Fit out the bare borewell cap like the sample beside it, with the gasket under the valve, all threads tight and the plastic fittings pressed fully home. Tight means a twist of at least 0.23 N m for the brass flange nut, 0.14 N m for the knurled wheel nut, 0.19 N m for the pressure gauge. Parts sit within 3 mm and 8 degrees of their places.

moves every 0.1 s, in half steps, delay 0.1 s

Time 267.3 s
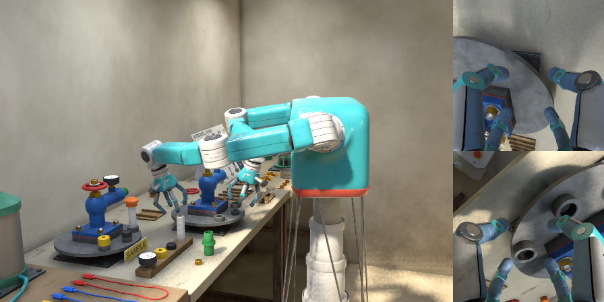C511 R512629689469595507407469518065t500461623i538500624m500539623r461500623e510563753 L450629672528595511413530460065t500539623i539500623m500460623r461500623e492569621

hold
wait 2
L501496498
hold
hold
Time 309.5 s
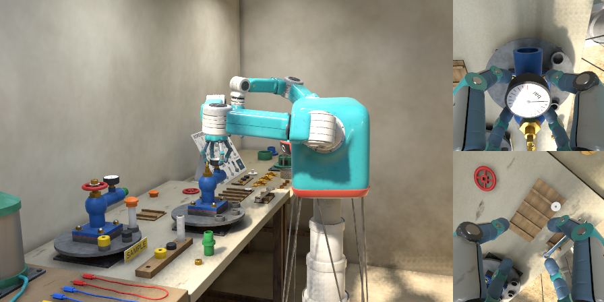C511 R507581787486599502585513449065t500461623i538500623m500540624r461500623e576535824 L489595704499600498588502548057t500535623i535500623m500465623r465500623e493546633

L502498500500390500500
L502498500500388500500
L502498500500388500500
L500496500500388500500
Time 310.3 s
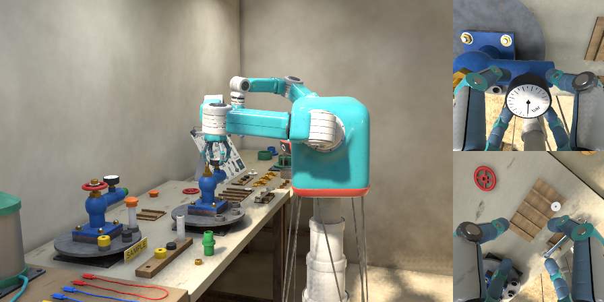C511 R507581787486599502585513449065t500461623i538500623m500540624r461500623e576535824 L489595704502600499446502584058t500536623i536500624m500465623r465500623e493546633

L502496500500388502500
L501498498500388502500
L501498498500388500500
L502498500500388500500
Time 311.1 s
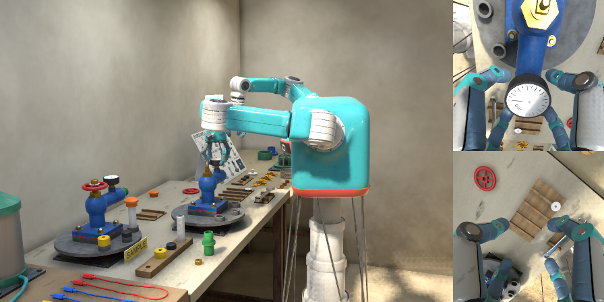C511 R507581787486599502585513449065t500461623i538500623m500540624r461500623e576535824 L489595704500600501421501439058t500536623i536500624m500465623r465500623e492543631

L502496500500396500500
L502496500500434500500
L502498500
hold
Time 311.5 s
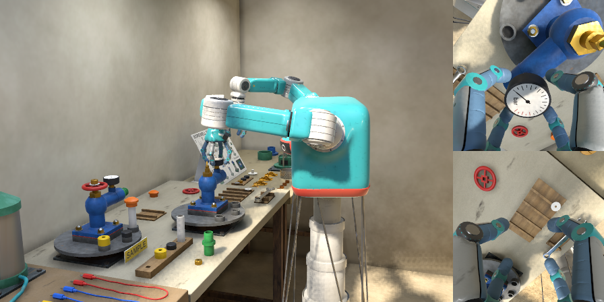C511 R507581787486599502585513449065t500461623i538500623m500540624r461500623e576535824 L489595704500600501470501405058t500536623i536500624m500465623r465500623e493541631

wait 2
Lt500496500i495500500m500504501r503500501
Lt500495500i494500500r504500501
Lt500495500m500505500r504500500
L502498501500508500500t500496500i496500500m500505500r505500500
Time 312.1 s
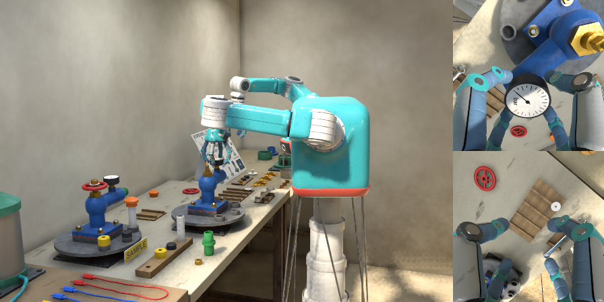C511 R507581787486599502585513449065t500461623i538500623m500540624r461500623e576535824 L489595704500600501469501405053t500533623i533500624m500467624r466500623e493541631

L502498500500546500500t500494498i490500497m500510497r509500497
L502498500500586500500t500485494i478500491m500522491r521500492
L500498500500606500500t500478490i468500484m500532484r531500485
L500496500500610500500
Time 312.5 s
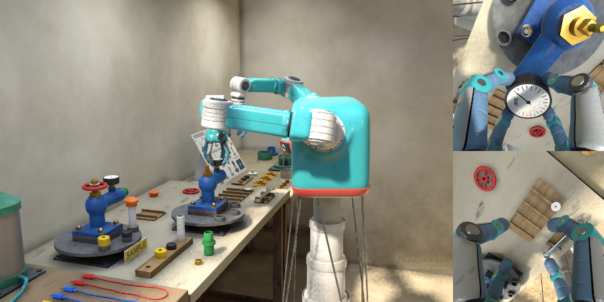C511 R507581787486599502585513449065t500461623i538500623m500540624r461500623e576535824 L489595704500600501440501420047t500530623i530500623m500469623r470500623e493542631

L500496500500612500500
L500496500500612500500
L502496500500612500500
L502496500500612500500
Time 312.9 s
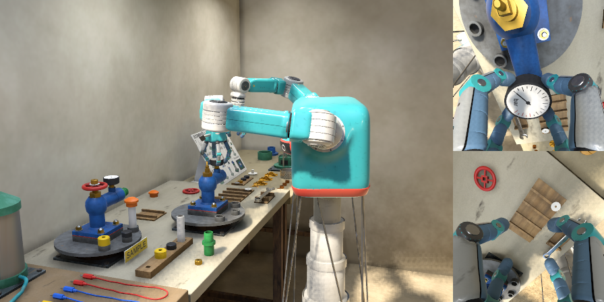C511 R507581787486599502585513449065t500461623i538500623m500540624r461500623e576535824 L489595704502600500401502489046t500529622i530500623m500470623r470500622e493543632

L502496500500612500500
L502496500502610500500
L502496500502612500500
L502496500500612500500
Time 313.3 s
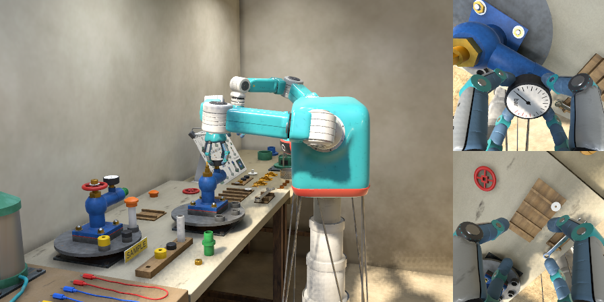C511 R507581787486599502585513449065t500461623i538500623m500540624r461500623e576535824 L489595704502600499424502565046t500529622i529500623m500470623r470500622e493545633

L502496500500612500500e500510508
L502496500500612500500
L502496500500612500500
L502496500500612500500
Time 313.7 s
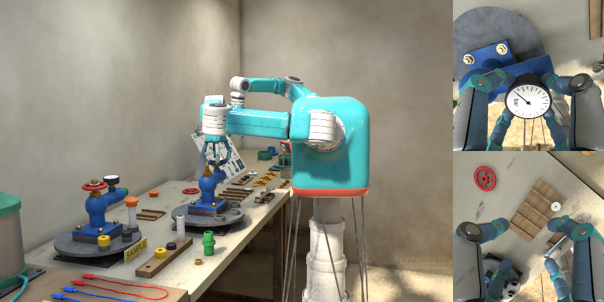C511 R507581787486599502585513449065t500461623i538500623m500540624r461500623e576535824 L489595704501600498497502600046t500529622i529500623m500470623r470500622e493546633

L502496500500612500500
L502496500500612500500
L502496500500610498500
L502496500500612498500
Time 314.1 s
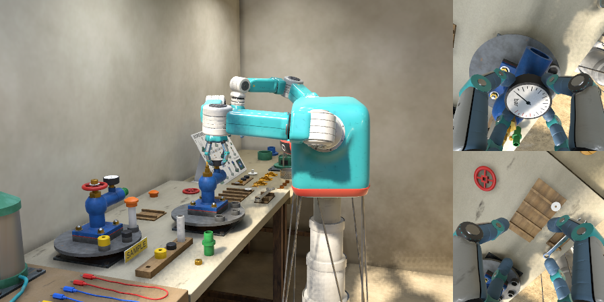C511 R507581787486599502585513449065t500461623i538500623m500540624r461500623e576535824 L489595704499600498578502562046t500529622i529500623m500470623r470500622e493547634

L502496500500612500500
L502496500500612500500
L502496500500612500500
L502496500500612500500
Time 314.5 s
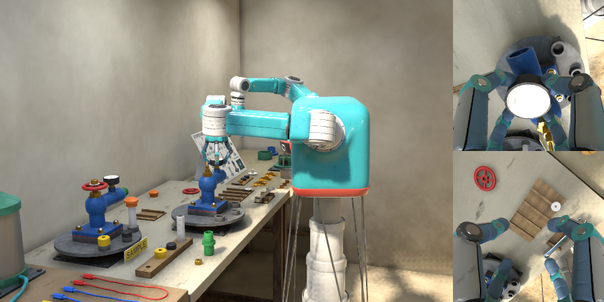C511 R507581787486599502585513449065t500461623i538500623m500540624r461500623e576535824 L489596704499600499600501494046t500529622i529500623m500470623r470500622e493547633

L502496500500610500500
L500496500500610500500
L500496500500612500500
L500496500500606500500
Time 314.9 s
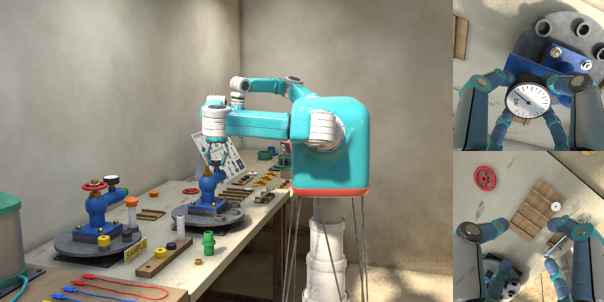C511 R507581787486599502585513449065t500461623i538500623m500540624r461500623e576535824 L489596704498600500564501423046t500529622i529500623m500470623r470500622e492547632

L502496500500566500500
L502494500500524500500
hold
hold
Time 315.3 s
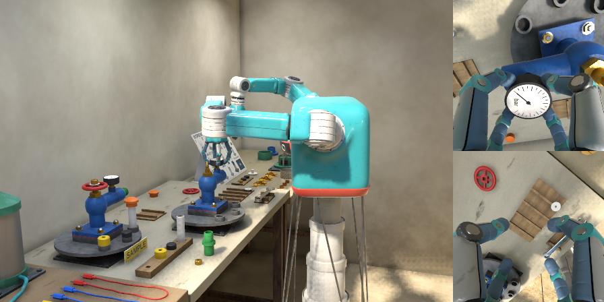C511 R507581787486599502585513449065t500461623i538500623m500540624r461500623e576535824 L489596704499600501519501402046t500529622i529500623m500470623r470500622e492548632

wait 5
Lt500489496i483500494m500517494r516500494
Lt500499500i499500500m500501500r501500500
Lt500501500i501500500m500499500r499500500
L502494500500492500500t500502500i502500500m500497500r498500500
L502494500500454500500t500503500i503500500m500497500r497500500e499504504
Re502498500 L502496500500414500500
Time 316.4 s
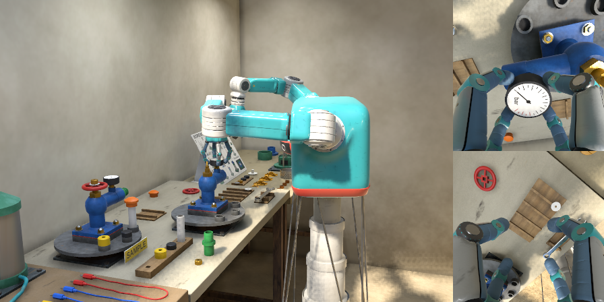C511 R507581787486599502585513449065t500461623i538500623m500540624r461500623e576535824 L489595704499600501525501403051t500532623i532500623m500468623r468500623e492547632

L502498500500394500500t500502500i503500500m500498500
L502496501500388500500t500502500m500498500r498500500
L502500501498388500500
L502498500498390500500i501500500
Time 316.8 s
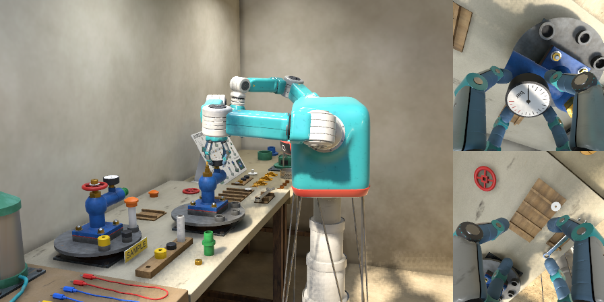C511 R507581787486599502585513449065t500461623i538500623m500540624r461500623e576535824 L489595704499600499591501458056t500535623i535500623m500465623r465500623e493547633

L502498500500390500500t500501500e499506502
L502498500500388502500
L500498500500388500500r499500500
L500496500500388500500
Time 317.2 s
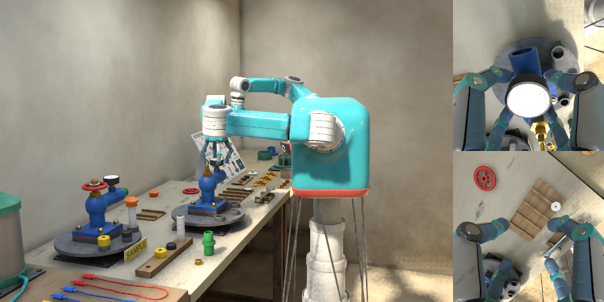C511 R507581787486599502585513449065t500461623i538500623m500540624r461500623e576535824 L489595704499600498596502528057t500535623i535500623m500465623r465500623e493547633

L502498500500388500500
L502498500500390502500
L500498500500390502500
L502496500500388500500
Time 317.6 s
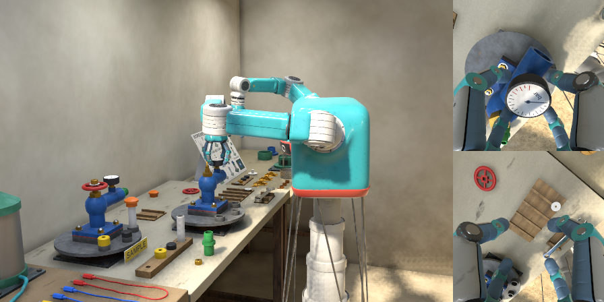C511 R507581787486599502585513449065t500461623i538500623m500540624r461500623e576535824 L489595704500600498544502590058t500536623i535500623m500465623r464500623e493546634

L502496500500388500500
L500496498500390500500
L500498498500390500500
L502498500500388500500
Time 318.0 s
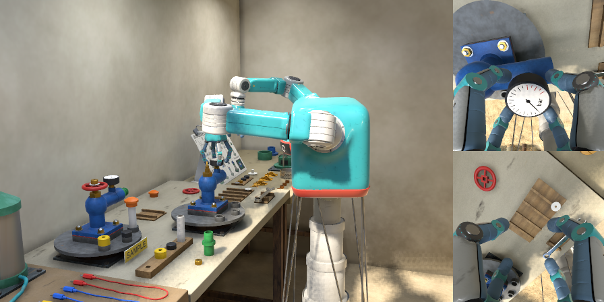C511 R507581787486599502585513449065t500461623i538500623m500540624r461500623e576535824 L489595704502600499465502594058t500536623i535500623m500465623r464500623e493545633

L502498500498388500500
L502496500498388500500
L502496500500388502500e499502494
L502498500500390502500
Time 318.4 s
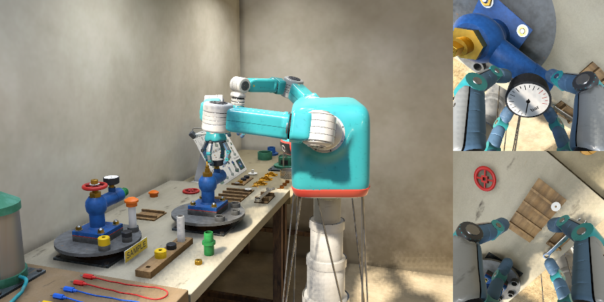C511 R507581787486599502585513449065t500461623i538500623m500540624r461500623e576535824 L489595704502600500407502537058t500536623i535500623m500465623r464500623e493544633

L502498500500390500500
L502496500500390500500
L504498499500388500500
L502498500500388500500
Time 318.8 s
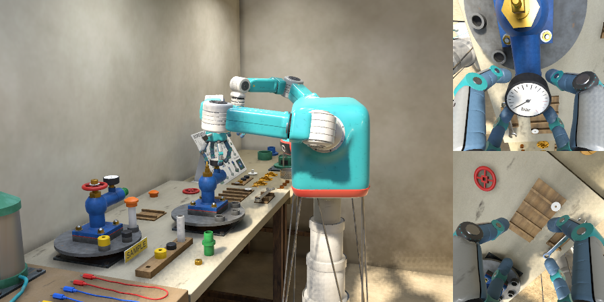C511 R507581787486599502585513449065t500461623i538500623m500540624r461500623e576535824 L489595704501600501410501457058t500536623i535500623m500465623r464500623e492544632

L502498500500388500500
L502496500500396500500
L502496500500436500500
L502498500500476500500
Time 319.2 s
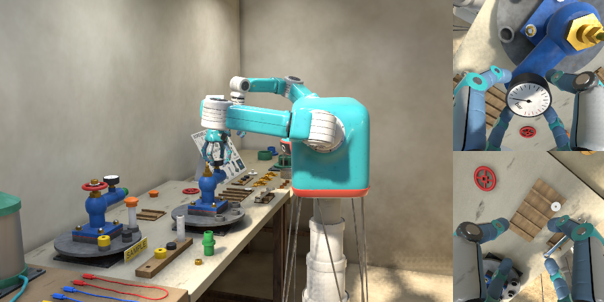C511 R507581787486599502585513449065t500461623i538500623m500540624r461500623e576535824 L489595704500600501465501406058t500536623i535500623m500465623r464500623e493542631

hold
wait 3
L502498500
L502500500
hold
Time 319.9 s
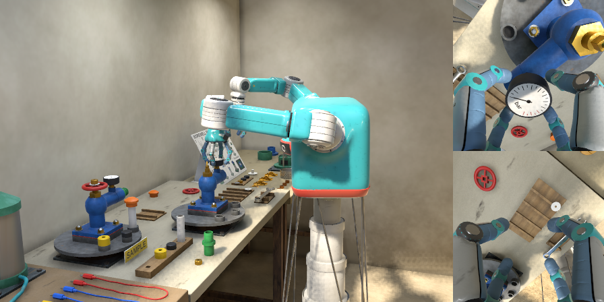C511 R507581787486599502585513449065t500461623i538500623m500540624r461500623e576535824 L489595704500600501469501405058t500536623i535500623m500465623r464500623e493541632

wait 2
Lt500496500i495500500m500505500r504500500
hold
Lt500496500i495500500m500505500r504500500
L502498500500508500500t500496500i496500500m500504500r504500500
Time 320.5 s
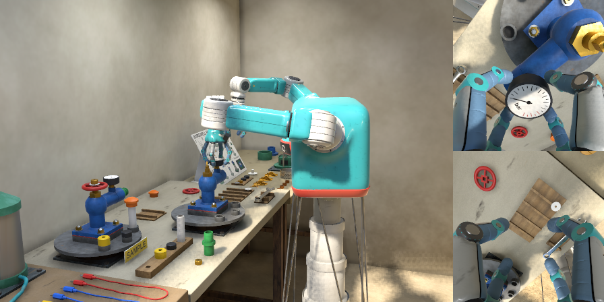C511 R507581787486599502585513449065t500461623i538500623m500540624r461500623e576535824 L489595704500600501469501405052t500533623i533500623m500467623r466500623e493542631

L502498500500546500500t500496499i494500498m500506498r505500499
L500498500500586500500t500488496i481500493m500519493r518500494
L500496500500606500500t500480492i471500486m500529486r529500487
L500496500500612500500t500479490i469500484m500531484r531500485
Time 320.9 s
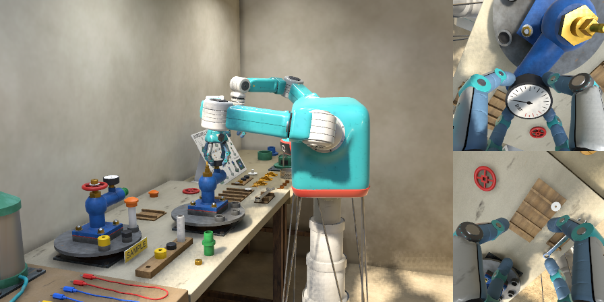C511 R507581787486599502585513449065t500461623i538500623m500540624r461500623e576535824 L489596704500600501440501420047t500530623i530500623m500470623r469500623e493542632

L500496500500612500500t500479491i470500485
L500496500500612500500m500530485r529500486
L502496500502612500500
L502496501502612500500
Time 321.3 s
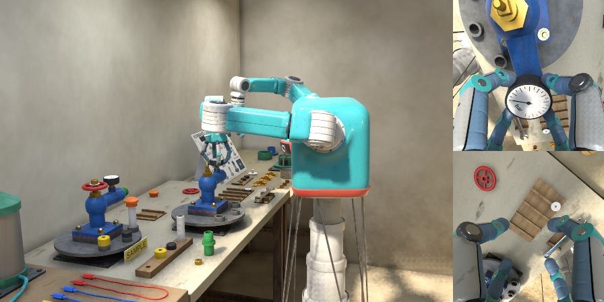C511 R507581787486599502585513449065t500461623i538500623m500540624r461500623e576535824 L489596704501600500401501490045t500529622i529500622m500471622r470500622e492544632

L502496501500612500500
L502496501500612500500
L502496501500612500500
L502496501500612500500
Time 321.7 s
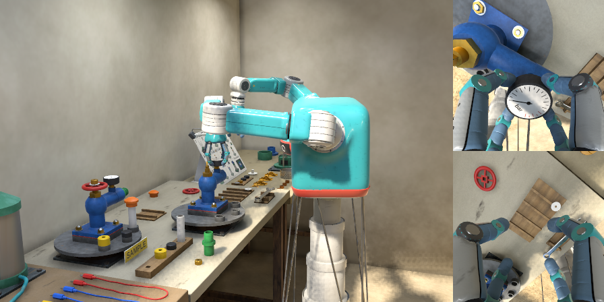C511 R507581787486599502585513449065t500461623i538500623m500540624r461500623e576535824 L489596704502600499425502566045t500529622i529500622m500471622r470500622e493545633

L502496501500612500500
L502496501500612500500
L502496501500612500500
L504496501500612498500
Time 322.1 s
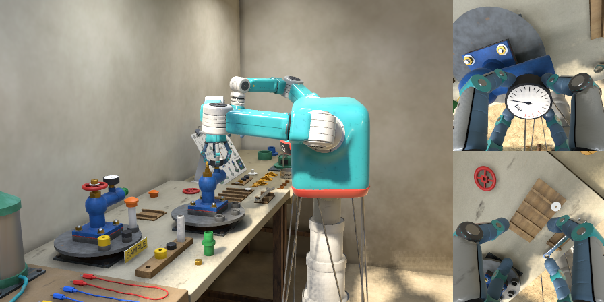C511 R507581787486599502585513449065t500461623i538500623m500540624r461500623e576535824 L489596704501600498498502600045t500529622i529500622m500471622r470500622e493546633

L504496501500610498500
L504496499500610500500
L504496499502612500500
L504496499500612498500
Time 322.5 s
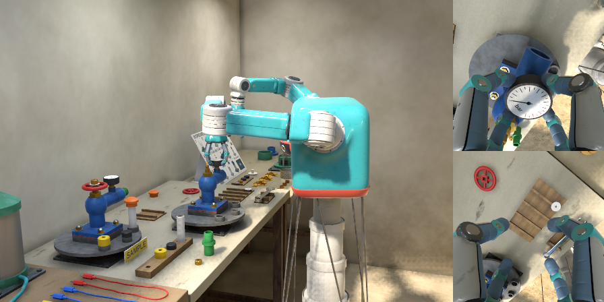C511 R507581787486599502585513449065t500461623i538500623m500540624r461500623e576535824 L489596704499600498572502569045t500529622i529500622m500471622r470500622e493546634

L504496499500612500500
L504496499500612500500
L504496499500612500500
L502496500500610500500
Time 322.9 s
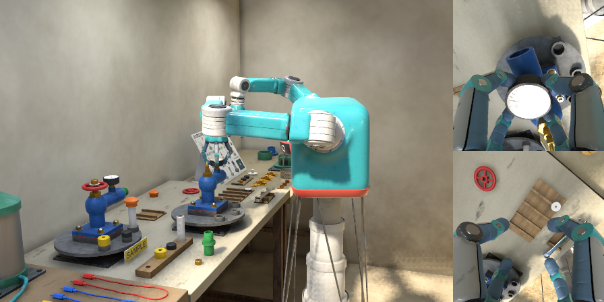C511 R507581787486599502585513449065t500461623i538500623m500540624r461500623e576535824 L489596704499600499600501494045t500529622i529500622m500471622r470500622e492547633

L502496500500610500500
L501496498500612500500
L501496498500612500500
L501496498500604500500
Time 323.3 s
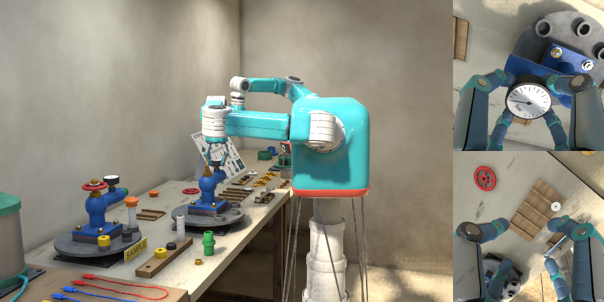C511 R507581787486599502585513449065t500461623i538500623m500540624r461500623e576535824 L489596704499600500563501422045t500529622i529500622m500471622r470500622e492548632

L502496500500566500500
hold
L502494500498504500500
hold
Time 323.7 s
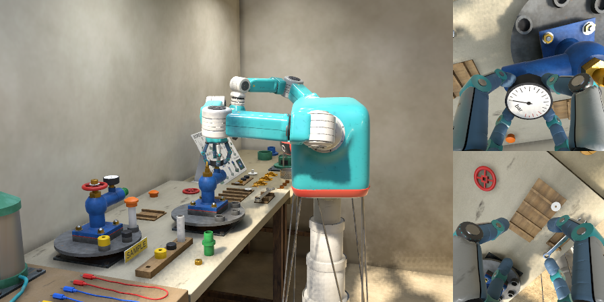C511 R507581787486599502585513449065t500461623i538500623m500540624r461500623e576535824 L489596704499600501519501402045t500529622i529500622m500471622r470500622e492548632

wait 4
L501492498
hold
Li470499485r530499485
hold
hold
Lt500490496i484500494m500516494r516500494
Lt500499500i499500500m500501500r501500500
Lt500502500i501500500m500499500r499500500
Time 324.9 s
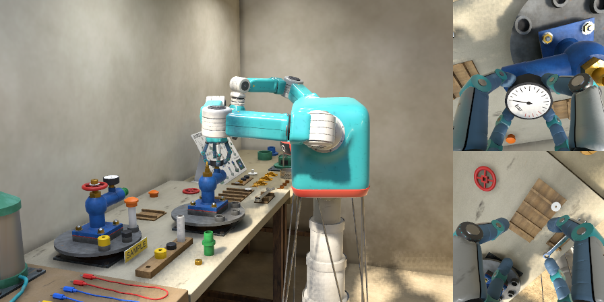C511 R507581787486599502585513449065t500461623i538500623m500540624r461500623e576535824 L489596704499600500518500402045t500529622i529500622m500471622r470500622e492548632

L502492500500492500500t500503500i502500500m500498500r498500500
L502494500500452500500t500503500i503500500m500497500r497500500
L502498500500410502500e501506504
L502498500500390502500t500501500
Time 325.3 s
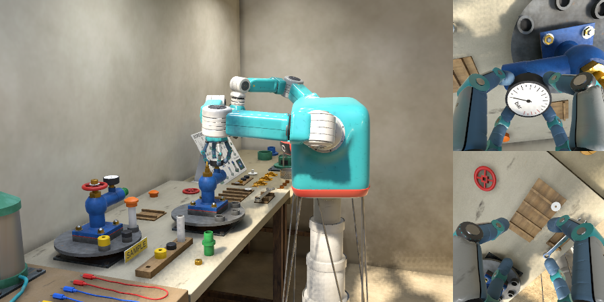C511 R507581787486599502585513449065t500461623i538500623m500540624r461500623e576535824 L489595704499600500541501409052t500533622i532500623m500467623r467500623e492548632

L502498501500384500500i502500500
L502498500500384500500t500501500i502500500m500499500r499500500
L502498500500384500500t500502500i502500500m500498500
L502498500500384500500r499500500
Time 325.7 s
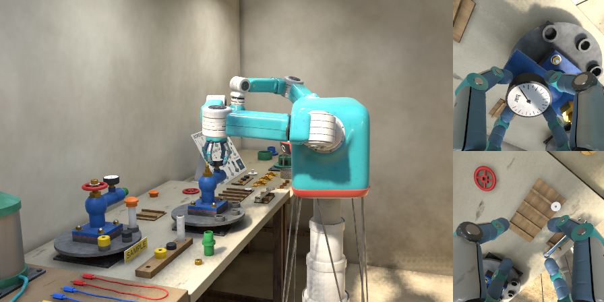C511 R507581787486599502585513449065t500461623i538500623m500540624r461500623e576535824 L489595704498600499592501461054t500533622i534500623m500466623r466500623e492547633

L502498500500382500500i501500500r499500500
L502498500500384500500
L500496500500384500500
L500496500500384500500
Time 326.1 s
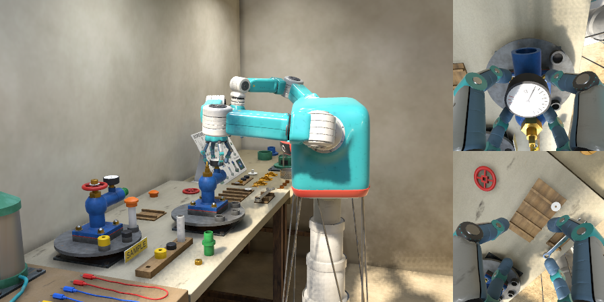C511 R507581787486599502585513449065t500461623i538500623m500540624r461500623e576535824 L489595704500600498590501544057t500535622i535500623m500465623r465500623e493547633

L502498500500384502500
L502498500499384502500
L500496500500384500500
L500496500500384500500
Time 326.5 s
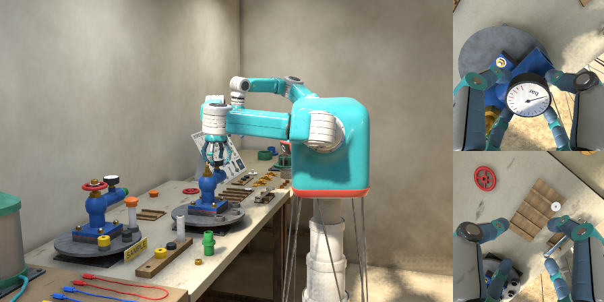C511 R507581787486599502585513449065t500461623i538500623m500540624r461500623e576535824 L489595704500600498525502597057t500535622i535500623m500464623r465500623e493546633

L502498500500392500500e499502496
L502498500500432500500
L502498500500474500500
hold
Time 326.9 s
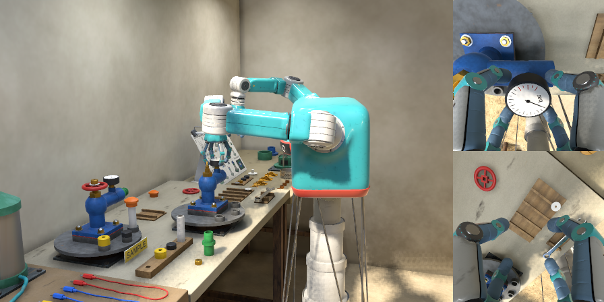C511 R507581787486599502585513449065t500461623i538500623m500540624r461500623e576535824 L489595704502600499455502589057t500535622i535500623m500464623r465500623e493545633

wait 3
L502498500
L502500500
hold
hold
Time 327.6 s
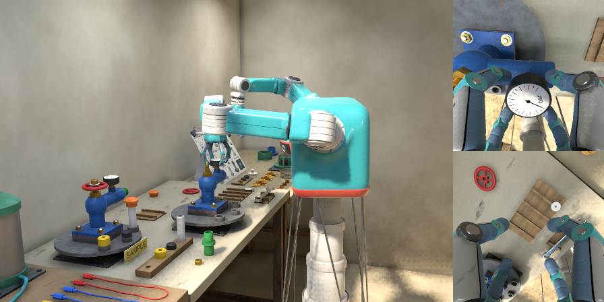C511 R507581787486599502585513449065t500461623i538500623m500540624r461500623e576535824 L489596704502600499453502588057t500535622i535500623m500464623r465500623e493546633

hold
Lt500493500i495500500m500508500r508500500
Lt500491500m500510500r509500500
Lt500494500m500505500r504500500
L502498500500508500500t500502500i495500500m500499500r499500500
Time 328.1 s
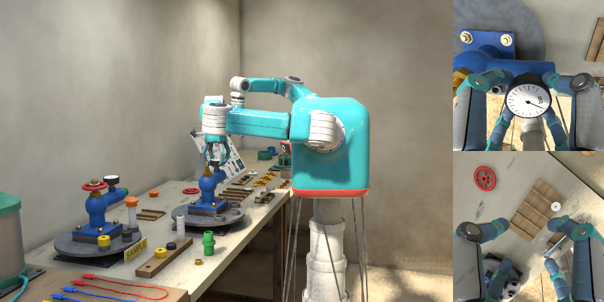C511 R507581787486599502585513449065t500461623i538500623m500540624r461500623e576535824 L489596704502600499453502589048t500530623i532500623m500469624r469500623e493546633

L502498500500546500500t500496499i493500498m500508498r507500498
L502498500500588500500t500485495i480500493m500522492r522500492
L502498501500608500500t500476490i469500485m500534484r534500484
L502496501500610500500t500475488i466500482m500535481r535500481
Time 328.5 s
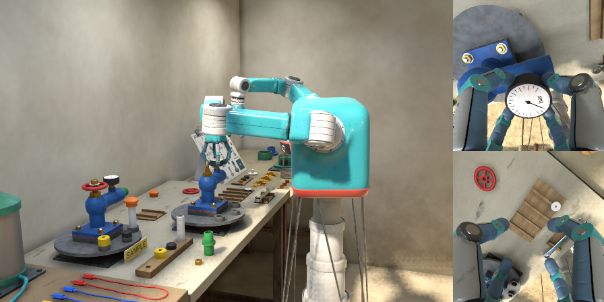C511 R507581787486599502585513449065t500461623i538500623m500540624r461500623e576535824 L489596704501600498495502600046t500530623i530500623m500470623r470500623e493546633

L502496500500612500500
L502496500500612500500
L502496500500614500500
L502496500502612500500
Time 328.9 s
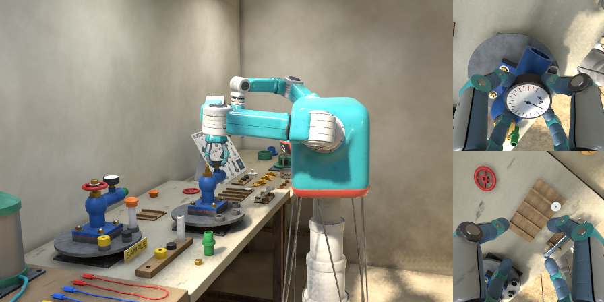C511 R507581787486599502585513449065t500461623i538500623m500540624r461500623e576535824 L489596704500600498570502571045t500529622i529500623m500471623r471500623e493546634

L502496500502612500500
L502496500500612500500
L502496500500614500500
L502496500500606500500
